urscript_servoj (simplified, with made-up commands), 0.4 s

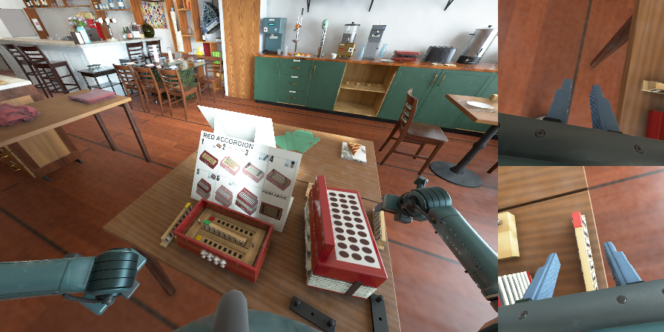R joints 7 46 2 89 -148 69 27, 492 -528 98, 47 -24 -85, -46 -89 0, 60. L joints 68 60 -108 134 -143 98 145, 320 303 116, 25 45 -86, 88 -48 1, 26. Torso joints 448. Base. Head -4 38. Camera 116 -6 628, 78 -6 -62, -7 -100 0
right: servoj([0.1188, 0.7990, 0.0323, 1.5485, -2.5897, 1.1957, 0.4760])
right: rq_move(117)
left: servoj([1.1935, 1.0417, -1.8818, 2.3379, -2.4991, 1.7113, 2.5248])
left: rq_move(196)
set_torso([0.448])
set_base([0.000, 0.000, 0.0000])
set_head([-0.0734, 0.6659])

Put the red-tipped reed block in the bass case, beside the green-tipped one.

right: servoj([0.1477, 0.7853, 0.0104, 1.4822, -2.6057, 1.1786, 0.4749])
set_base([0.000, 0.000, 0.0001])
